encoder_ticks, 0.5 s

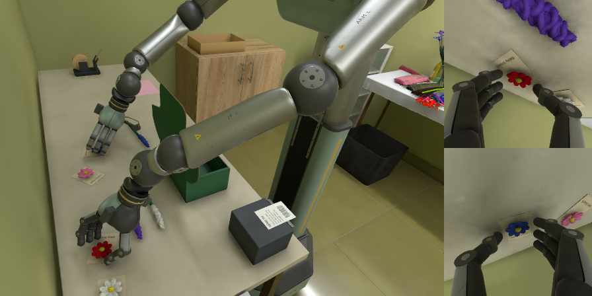R joints 38 32 -62 63 -25 -35 13, 672 -253 28, 52 0 -86, 34 92 21, 53, tips 0 -36 145, 23 35 146, 0 35 146, -23 35 146. L joints 47 10 -66 35 -20 -31 10, 744 153 26, 55 1 -84, -36 90 -23, 52, tips 0 35 144, 23 -34 147, 0 -34 147, -23 -34 147. Torso joints 922. Base. Camera 733 581 602, -46 -67 -59, -86 50 10
2479,2408,1344,2770,1761,1649,2197,53,0,-36,145,23,35,146,0,35,146,-23,35,146,2588,2164,1301,2448,1822,1698,2167,52,0,35,144,23,-34,147,0,-34,147,-23,-34,147,922,0,0,2048

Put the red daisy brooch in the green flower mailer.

2479,2405,1342,2763,1766,1654,2194,54,0,-37,145,23,35,146,0,35,146,-23,35,146,2584,2171,1302,2466,1821,1690,2171,38,0,27,145,23,-26,147,0,-26,147,-23,-26,147,921,0,0,2048
